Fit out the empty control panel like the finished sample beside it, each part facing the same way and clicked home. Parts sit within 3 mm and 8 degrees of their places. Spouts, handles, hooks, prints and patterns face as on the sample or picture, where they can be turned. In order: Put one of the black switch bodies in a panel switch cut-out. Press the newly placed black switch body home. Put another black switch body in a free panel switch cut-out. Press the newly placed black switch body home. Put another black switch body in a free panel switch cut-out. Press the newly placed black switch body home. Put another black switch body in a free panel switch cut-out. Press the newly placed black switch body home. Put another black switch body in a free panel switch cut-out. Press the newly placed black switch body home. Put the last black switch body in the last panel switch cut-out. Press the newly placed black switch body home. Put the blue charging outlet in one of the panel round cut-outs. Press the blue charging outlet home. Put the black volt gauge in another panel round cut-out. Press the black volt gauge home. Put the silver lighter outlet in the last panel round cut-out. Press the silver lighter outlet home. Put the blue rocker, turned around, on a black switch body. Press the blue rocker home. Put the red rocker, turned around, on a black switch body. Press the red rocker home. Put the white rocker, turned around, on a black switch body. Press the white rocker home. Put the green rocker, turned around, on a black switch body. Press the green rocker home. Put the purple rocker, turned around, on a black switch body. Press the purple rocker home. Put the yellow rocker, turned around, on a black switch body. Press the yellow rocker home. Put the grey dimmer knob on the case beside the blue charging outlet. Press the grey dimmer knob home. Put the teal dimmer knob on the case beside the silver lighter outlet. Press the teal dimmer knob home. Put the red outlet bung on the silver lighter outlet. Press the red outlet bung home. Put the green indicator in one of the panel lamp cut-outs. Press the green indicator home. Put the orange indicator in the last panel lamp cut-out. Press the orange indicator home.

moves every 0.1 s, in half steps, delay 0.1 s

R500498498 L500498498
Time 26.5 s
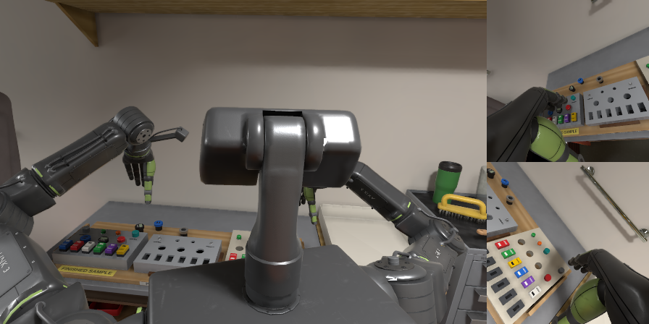C519 R546608452499600500471500596096t515488623i521606624m504606625r487607622l472604602e613600400 L438586433500600500528500404096t515512623i521394624m504394625r487393622l472396602e395571360

R500492498 L500492498
R500480498e498482502 L498480496e500482500
R500462496e498466502 L498464496e500466500
R498450496e496458502 L500450496e502458502
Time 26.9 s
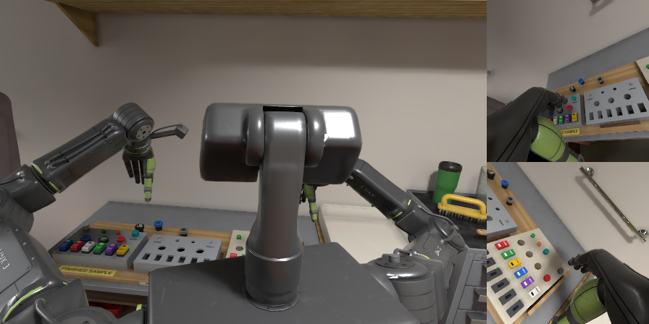C519 R546605452499600499471500596096t515488623i521606624m504606625r487607622l472604602e613598400 L438582433500600500528500404096t515512623i521394624m504394625r487393622l472396602e396570360

R498450498e496456504 L500450498e502456504
R500452498e498456502 L500454498e500456502
R500452498e498456500 L500454498e500456500
R498458496e500458500 L500458496e500460500
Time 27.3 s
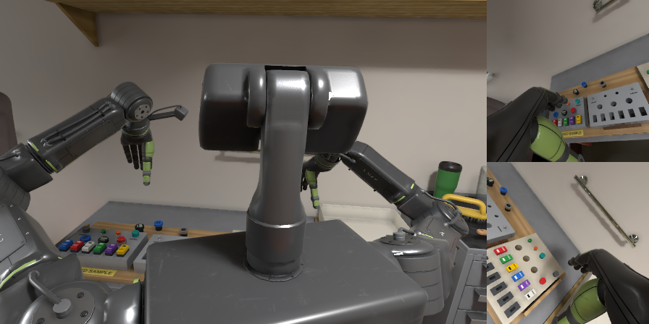C519 R546595452499600499471500596096t515488623i521606624m504606625r487607622l472604602e612588401 L438572433500600500528500404096t515512623i521394624m504394625r487393622l472396602e396560360

R498470496e502464498 L498470496e498466498
R500486496e502482498 Le496484498
L500496496
R500498498
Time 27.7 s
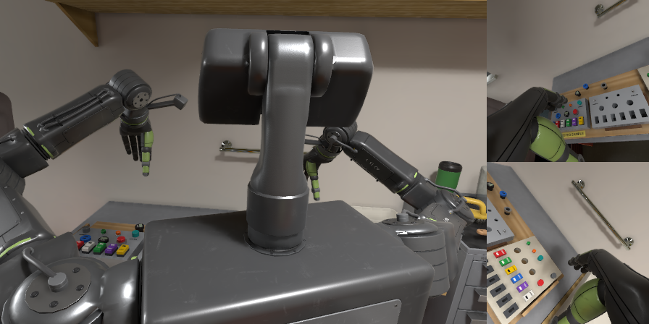C519 R546590452499600500471500596096t515488623i521606624m504606625r487607622l472604602e613581400 L438567433500600500528500404096t515512623i521394624m504394625r487393622l472396602e395553360

hold
hold
hold
L498498498 B502504497
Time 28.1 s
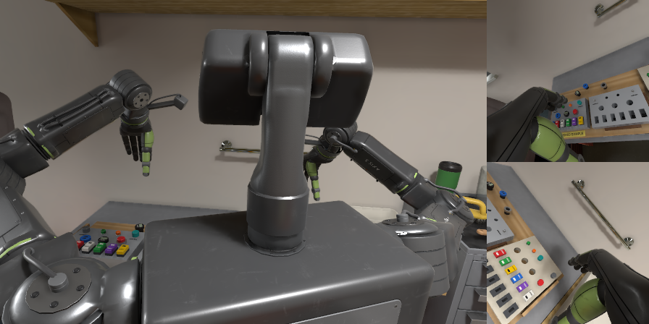C519 R546590452499600500471500596096t515488623i521606624m504606625r487607622l472604602e613581400 L438567432500600500528500404096t515512623i521394624m504394625r487393622l472396602e395553360

B507511491
B512519485
B516527480
B521534475
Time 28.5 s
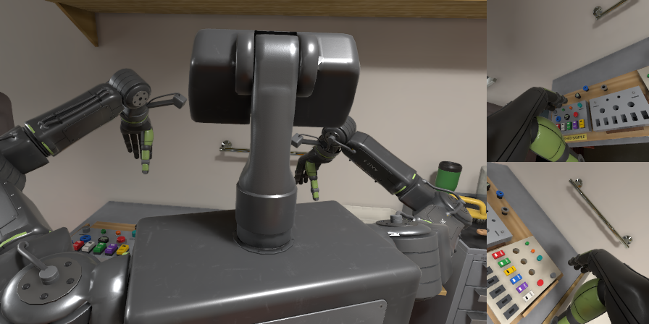C519 R545590453499600500474500597096t515488623i521606624m504606625r487607622l472604602e610581399 L436567436500600500525500403096t515512623i521394624m504394625r487393622l472396602e391553364

B525540469
B528545465
B531550461
B534553459
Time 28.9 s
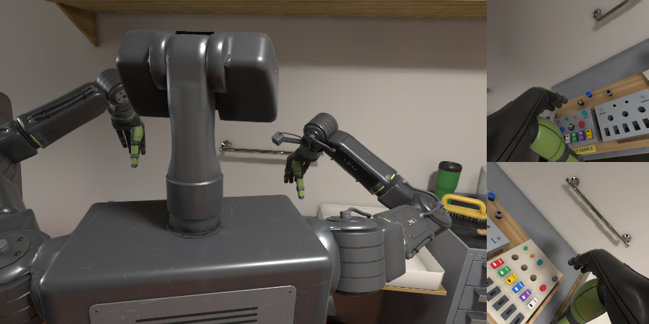C519 R536590455499600500483500599096t515488623i521606624m504606625r487607622l472604602e597581396 L426567449500600500515500401096t515512623i521394624m504394625r487393622l472396602e377553380

B536555456
B537556455
B537557455
B536557456
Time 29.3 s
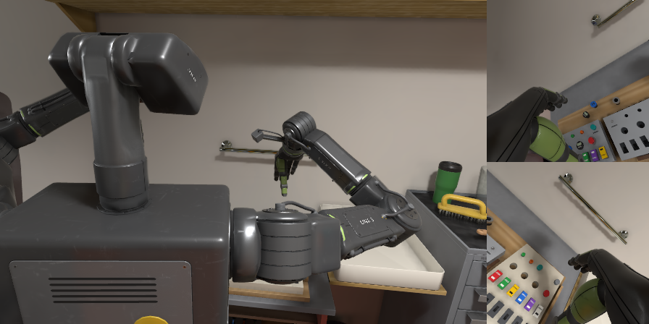C519 R527590459499600500497500600096t515488623i521606624m504606625r487607622l472604602e580581392 L417567469500600500502500400096t515512623i521394624m504394625r487393622l472396602e359553406

B535556457
B533553459
B531549462
B528544466
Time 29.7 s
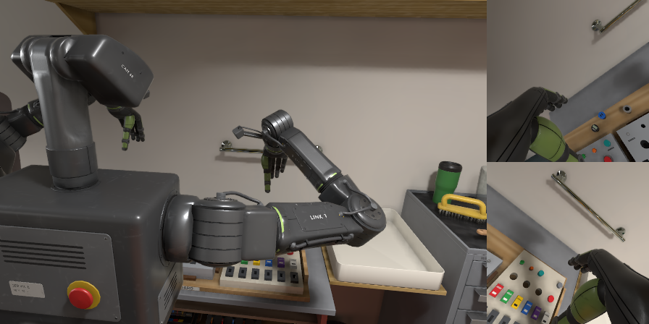C519 R517590464499600500510500600096t515488623i521606624m504606625r487607622l472604602e562581390 L410567488500600500489500401096t515512623i521394624m504394625r487393622l472396602e345553434

B524539470
B520533474
B516526479
B512518485
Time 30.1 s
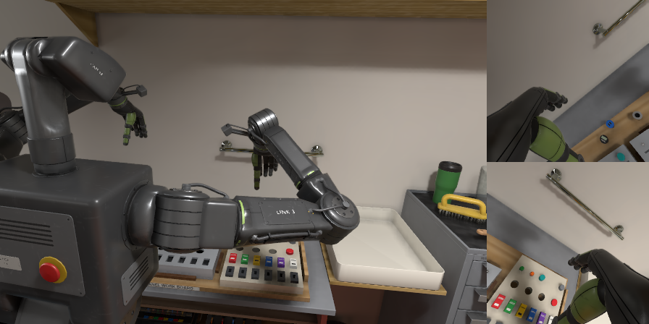C519 R512590469500600500519500598096t515488623i521606624m504606625r487607622l472604602e548581391 L407567502500600500480500402096t515512623i521394624m504394625r487393622l472396602e337553455

B507511492
hold
hold
hold
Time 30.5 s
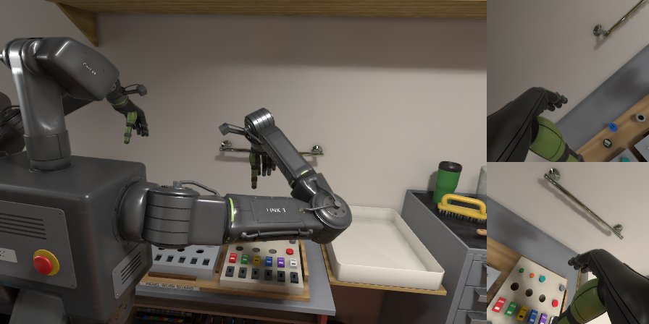C519 R511590470499600500521500598096t515488623i521606624m504606625r487607622l472604602e544581391 L407567505500600500478500402096t515512623i521394624m504394625r487393622l472396602e335553462

Rm500497500
Ri498500500m500480498r500487501l500497502
Ri496500500m501453483r500460494l502476507
Ri495500500m502445459r502440468l506444494
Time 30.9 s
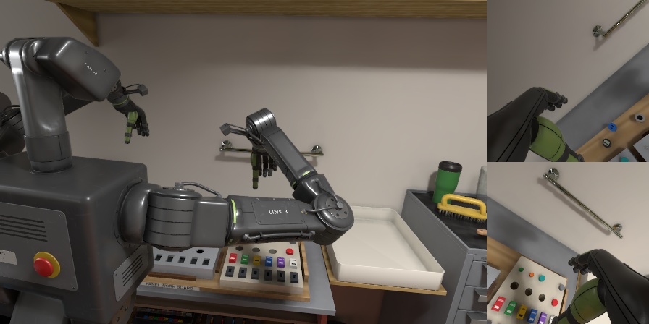C519 R511590469499600500521500598096t515488623i520606624m504592624r487598622l472602604e545581392 L407567505500600500478500402096t515512623i521394624m504394625r487393622l472396602e335553462

Rm502462455r503451451l507440465
Ri498500500m501486469r503477455l504464454
Rl501493468
Rm500500496r500500492l500501486
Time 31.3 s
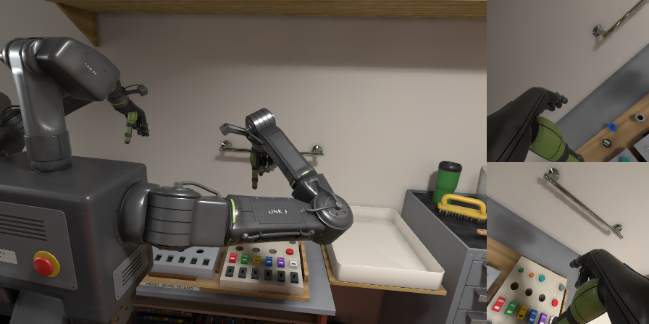C519 R511590470499600500521500598072t515488623i516605624m506544577r490540571l478537568e544581392 L407567505500600500478500402096t515512623i521394624m504394625r487393622l472396602e335553462

Rr500500497
Rl501500497
R494500501500502504500
R488504501501504508500
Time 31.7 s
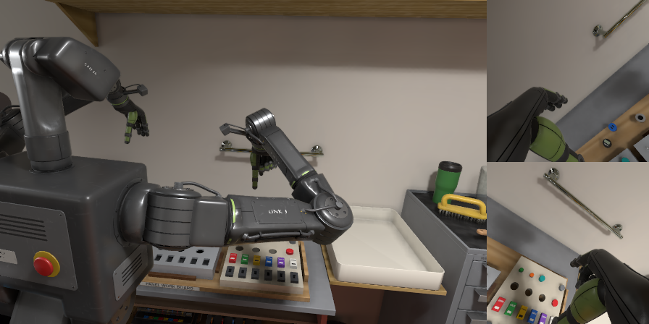C519 R511590470499600500521500598072t515488623i515606624m506544575r490540566l479539560e544581392 L407567505500600500478500402096t515512623i521394624m504394625r487393622l472396602e335553462

R482508502499504514500e498502502
R474510504498506520500e498500504
R470512507498510524500e498500504
R465516509497512530500e500504500
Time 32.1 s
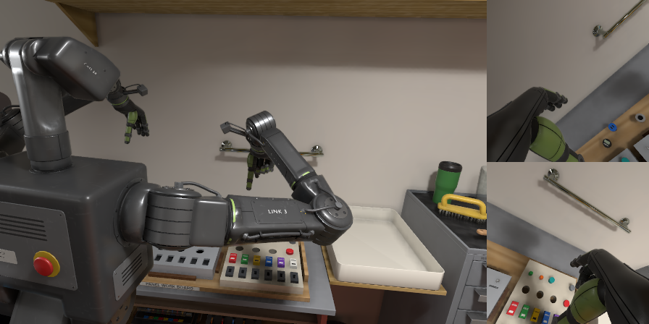C519 R507592471486599499525505597072t515488623i515606624m506544575r490540566l479539560e544582392 L407567505500600500478500402096t515512623i521394624m504394625r487393622l472396602e335553462

R459516510495514535500e500506500
R454518508493518541500e498508502
R451518510492522545500e498508502
R447518511488526549500e498508502
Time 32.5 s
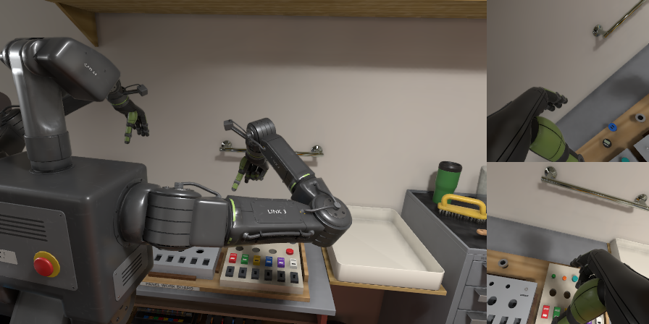C519 R497596473459591497534518592072t515488623i515606624m506544575r490540566l479539560e544582392 L407567505500600500478500402096t515512623i521394624m504394625r487393622l472396602e335553462

R445516511483530556500e496510504
R445514511479534560500e498510500
R443510513475536562500e498506502
R445506513469540565500e498506502
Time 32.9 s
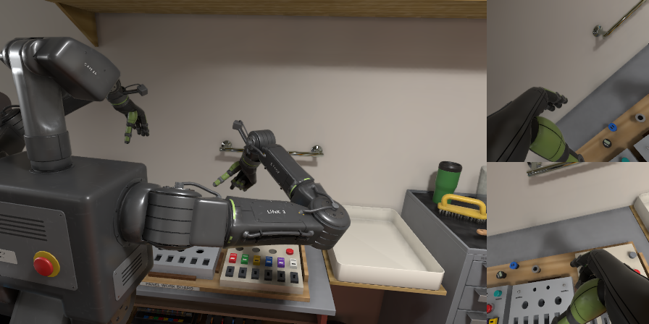C519 R483599476425566499540547578072t515488623i515606624m506544575r490540566l479539560e544584392 L407567505500600500478500402096t515512623i521394624m504394625r487393622l472396602e335553462

R447500514466544569500e498508500
R451498516460546572500e498508500
R457494518454546574500e498510500
R463490519450548578500e500506498
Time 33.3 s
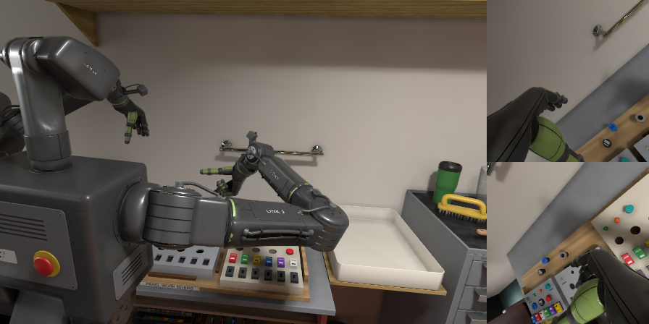C519 R471598480404521516526585546072t515488623i515606624m506544575r490540566l479539560e543585392 L407567505500600500478500402096t515512623i521394624m504394625r487393622l472396602e335553462

R468486521445550581500e500504498
R476484522439552583500e500502498
R484486523435550586500e500498500
R492488523431550586500e503496494
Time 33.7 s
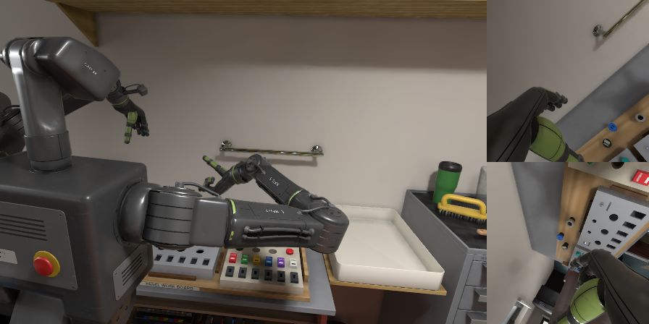C519 R466593486418479553476597502072t515488623i515606624m506544575r490540566l479539560e543586392 L407567505500600500478500402096t515512623i521394624m504394625r487393622l472396602e335553462

R502492524427552588500e502498496
R510498521425552591500e503494494
R517508517424552595500e505488492
R523518512424552595500
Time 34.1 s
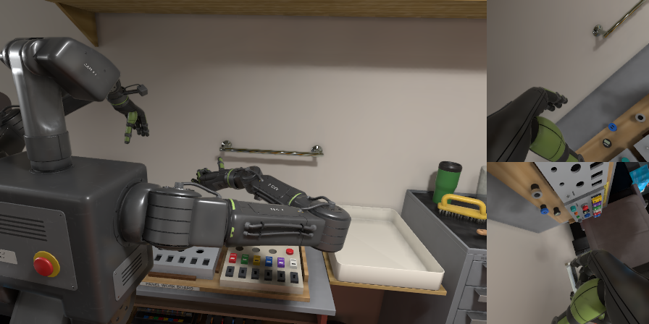C519 R468593493463480591418552477072t515488623i515606624m506544575r490540566l479539560e544585390 L407567505500600500478500402096t515512623i521394624m504394625r487393622l472396602e335553462

R528530504423554591500
R532540495427554586500
R533550485430554580500
R532558473434554574500
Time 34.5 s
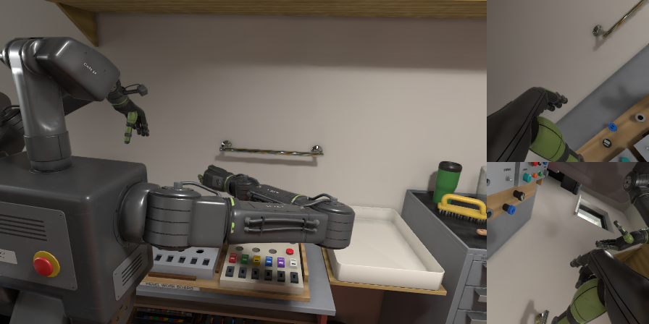C519 R476603494501527596402481507072t515488623i515606624m506544575r490540566l479539560e546582388 L407567505500600500478500402096t515512623i521394624m504394625r487393622l472396602e335553462

R531562463437556567500e507486485
R528566453441556559500e507482487
R526562448444554553500e505484490
R523562440448552545500e505484490
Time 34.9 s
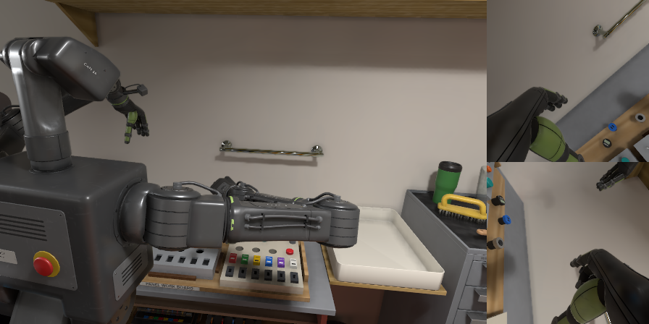C519 R484619485512572568433455559072t515488623i515606624m506544575r490540566l479539560e547579384 L407567505500600500478500402096t515512623i521394624m504394625r487393622l472396602e335553462

R521558434453550538500e503488490
R516552430457548532500e505490488
R514548431458544526500e501492494
R512540433464540521500e501494492
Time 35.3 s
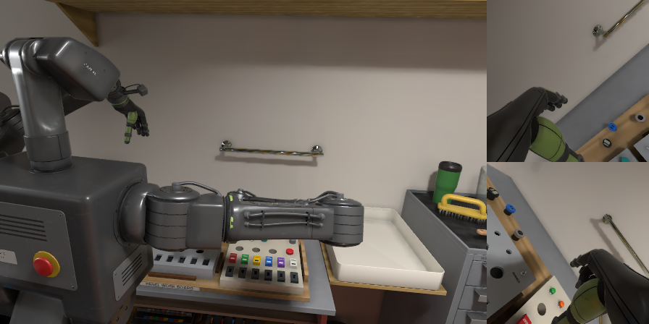C519 R489633469508594533473470591072t515488623i515606624m506544575r490540566l479539560e548577381 L407567505500600500478500402096t515512623i521394624m504394625r487393622l472396602e335553462

R511534437469536515500e503494492
R507528443473530512500e502492496
R506522451477524508500
R505514461480520506500
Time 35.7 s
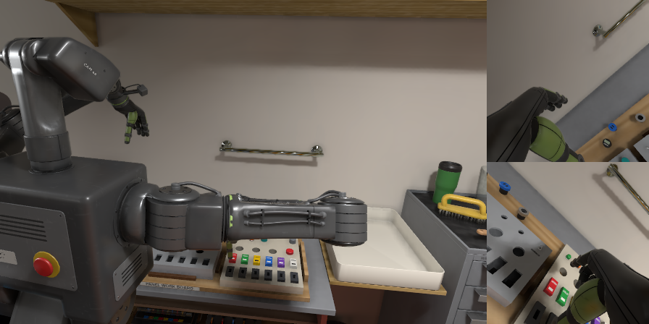C519 R491641456502600509500491600072t515488623i515606624m506544575r490540566l479539560e548575379 L407567505500600500478500402096t515512623i521394624m504394625r487393622l472396602e335553462

R501510470486514505500
R500506480492508503500
R499500492496504500500
R498498498
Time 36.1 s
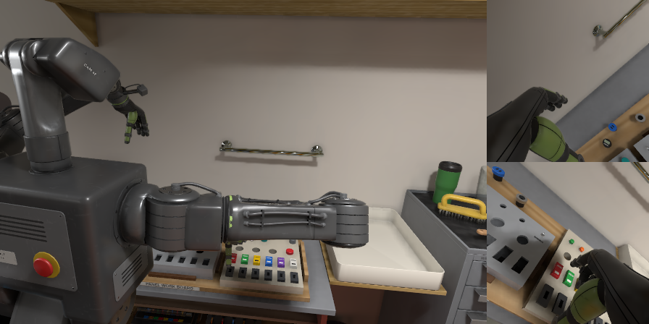C519 R492643450500600500510500600072t515488623i515606624m506544575r490540566l479539560e549575378 L407567505500600500478500402096t515512623i521394624m504394625r487393622l472396602e335553462

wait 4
R498496498
hold
R496496498
hold
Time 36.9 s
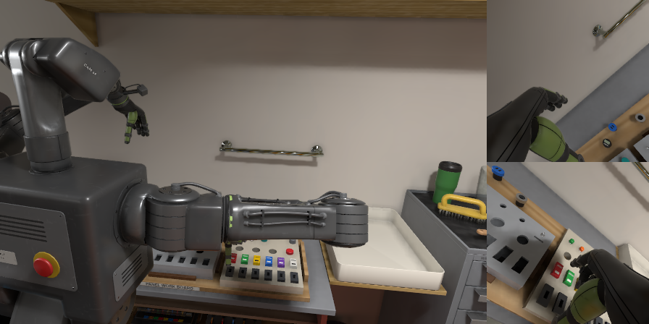C519 R492643450500600500510500600072t515488623i515606624m506544575r490540566l479539560e549575378 L407567505500600500478500402096t515512623i521394624m504394625r487393622l472396602e335553462

hold
R500500498t500501500i500499500
R498514496t500512501i500489501
R498530494t500512501i500487501
R498552494t500513499i500485495
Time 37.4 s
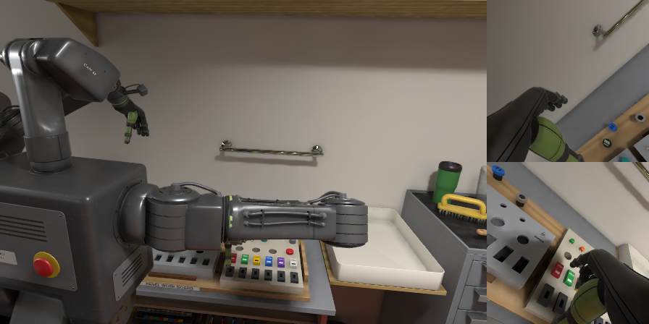C519 R492644449500600500510500600066t515492624i515601625m506544575r490540566l479539560e548576378 L407567505500600500478500402096t515512623i521394624m504394625r487393622l472396602e335553462

R498566494t500511493i500486487e494518521
R498558496t500513486i500487484e494516521
R498538498t501511485i500496492e495516512
R500520498t500504491i500497495
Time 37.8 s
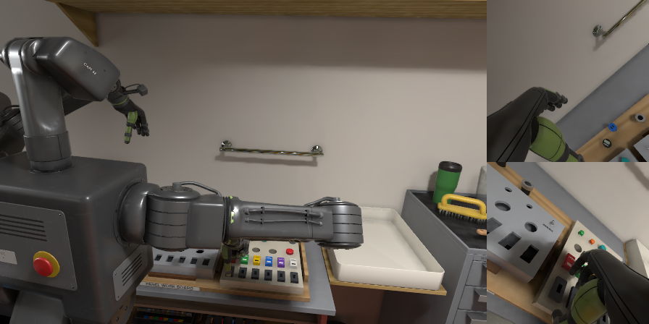C519 R491657449500600500510500600037t515510617i516580613m506544575r490540566l479539560e547580382 L407567505500600500478500402096t515512623i521394624m504394625r487393622l472396602e335553462

Rt499502498i500499500
Rt500510499i502490497m500500498r500501498l500500498
Rt500505499i500497499m500500499r500501499l500500499
Rt501513495i502488494m500500497r500501498l500500498
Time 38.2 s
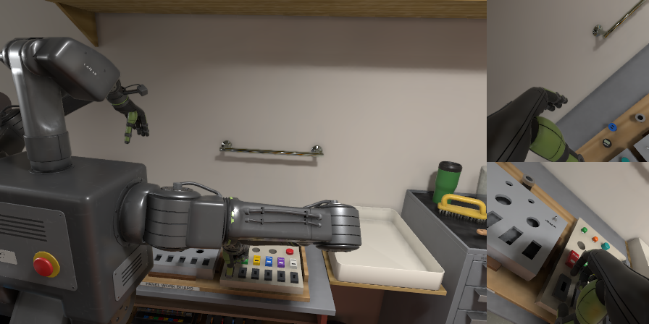C519 R491659449499600500510500600028t515517609i516575609m506544574r490540566l479539559e547581382 L407567505500600500478500402096t515512623i521394624m504394625r487393622l472396602e335553462

R498498498t500496498i499505500m500500501r500500501l500500501
Ri499506501
Rt500492501
hold
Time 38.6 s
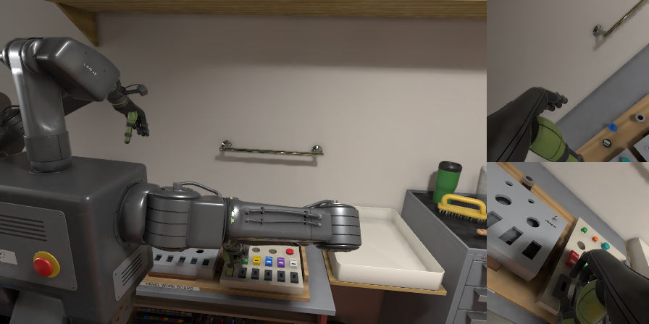C519 R491659449499600500510500599024t516520606i516574607m506544574r490540566l479539559e547581382 L407567505500600500478500402096t515512623i521394624m504394625r487393622l472396602e335553462

hold
R496504500
R494512501
R494516499
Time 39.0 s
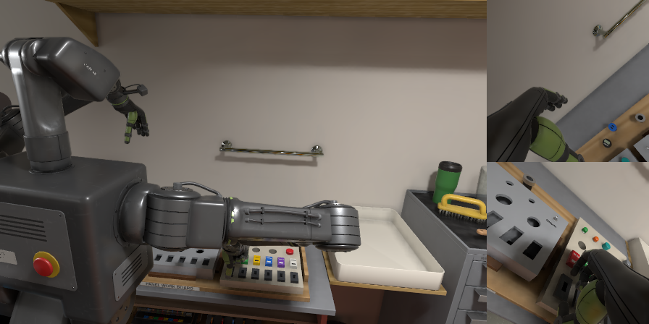C519 R491660449499600500510500599028t516517607i516577608m506544574r490540566l479539559e547581382 L407567505500600500478500402096t515512623i521394624m504394625r487393622l472396602e335553462

R498516498
R500512498
R500510498
hold
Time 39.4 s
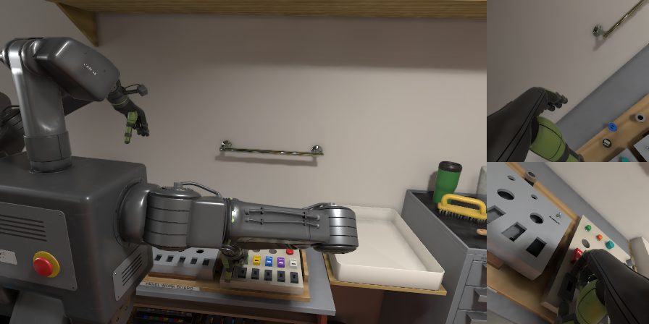C519 R491664449499600500510500600028t516517607i516576607m506544574r490540566l479539559e546583384 L407567505500600500478500402096t515512623i521394624m504394625r487393622l472396602e335553462

R498504498
hold
hold
Rt501506500
hold
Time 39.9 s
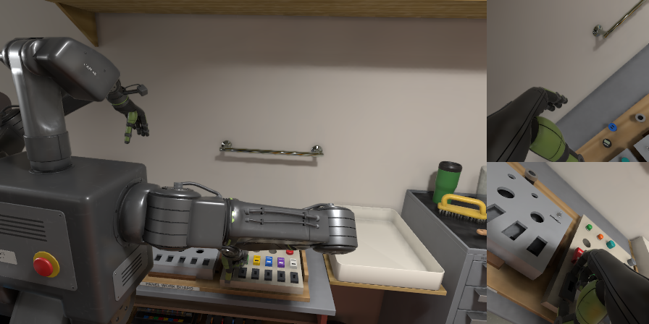C519 R491664449499600500510500599029t516517607i516577607m506544574r490540566l479539559e546584384 L407567505500600500478500402096t515512623i521394624m504394625r487393622l472396602e335553462

hold
hold
Rt499497499
Rt500499499i501497499m500500499r500500499l500500499
Rt500503499i501494499m500500497r500500497l500500497
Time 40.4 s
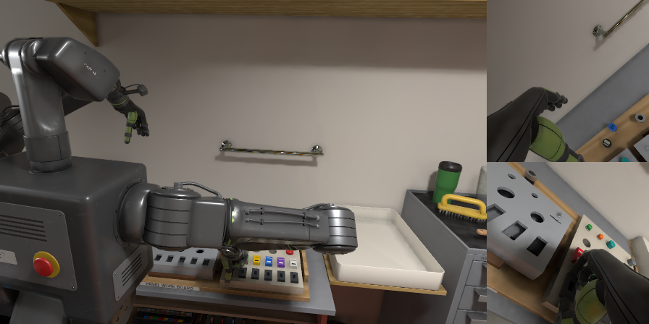C519 R491664449499600500510500599024t517522607i516577607m506544574r490540566l479539559e546584384 L407567505500600500478500402096t515512623i521394624m504394625r487393622l472396602e335553462

Rt500505499i501493499l501500497
R498498496m500500497r500500497
Rt501504499i501493499m500500497r500500497l501501498
Rm500500497l500500498
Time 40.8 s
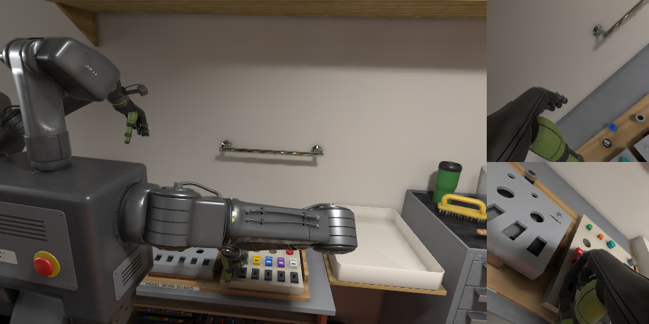C519 R491664449499600500510500599022t516522606i516575607m506544571r490540563l479539556e546584384 L407567505500600500478500402096t515512623i521394624m504394625r487393622l472396602e335553462

Rm500500497r500500497l500500498
Rt500504499m500500497l500500498
Rm500500497r499500497l500501498
Rm500500497l500501498
